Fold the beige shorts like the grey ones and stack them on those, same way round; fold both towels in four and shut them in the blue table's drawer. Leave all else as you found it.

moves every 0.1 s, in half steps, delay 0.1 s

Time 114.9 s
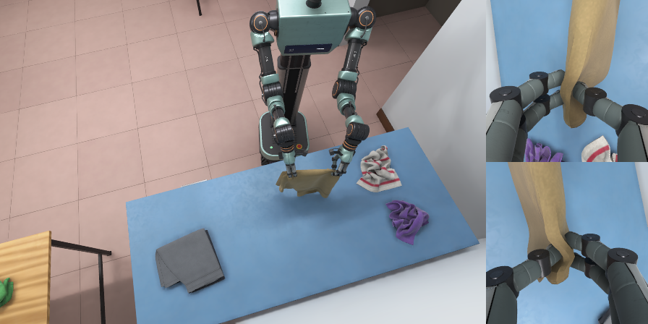C566 R548800369524587457490458410001t500487643i512505647m488507645e526775469 L597800370477587456487542590003t500513642i512492646m488494646e615775471

hold
hold
hold
hold
hold
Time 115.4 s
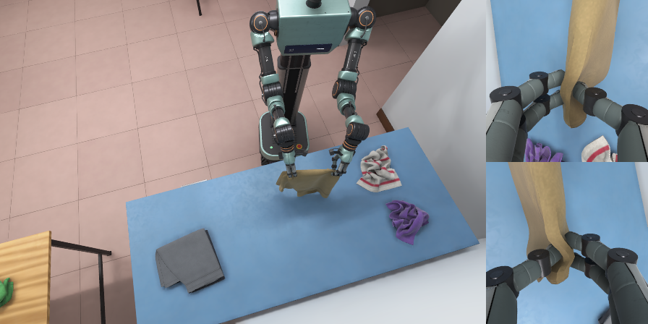C566 R548800369524587457490458410001t500487643i512505647m488507645e526775469 L597800370477587456487542590003t500513642i512492646m488494646e615775471

hold
hold
B500499500
B501495501
B503490502
B504485504
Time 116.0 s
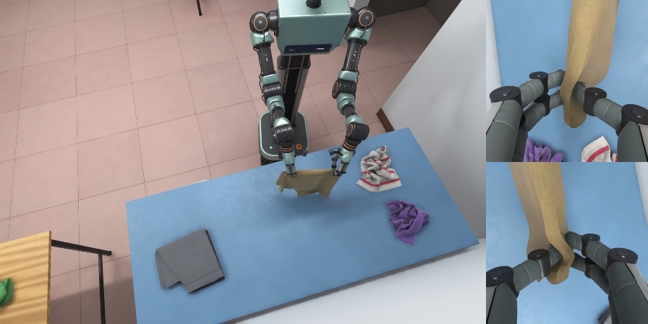C566 R547800369524587457491458410001t500487643i512505647m488507645e526775469 L597800370477587456487542590003t500513642i512492646m488494646e615775471

B505480505
B506475506
B508470506
B509466507
B510462509
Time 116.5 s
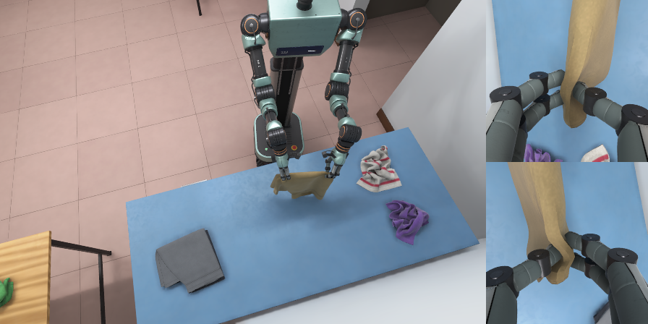C566 R538800365525587458492458410001t500487643i512505647m488507645e516775465 L588800367478587456485542590003t500513642i512492646m488494646e605775469

B511458510
B512454510
B513450511
B514447512
B515444513
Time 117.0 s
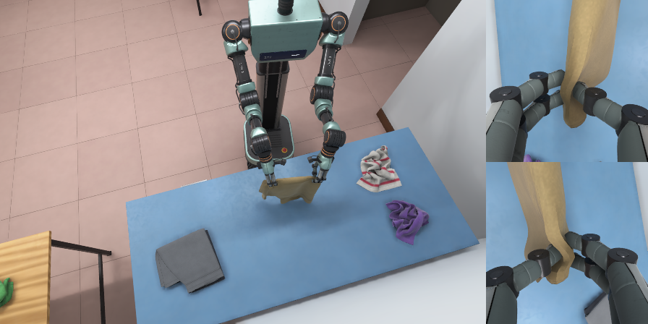C566 R520800356526587459496458409001t500488643i512505647m488507645e492775455 L570800360480587455482542589003t500513642i512492646m488494646e581775462

B516439514
Lm500520489 B517438514
B517435515
B518432516
B519430516
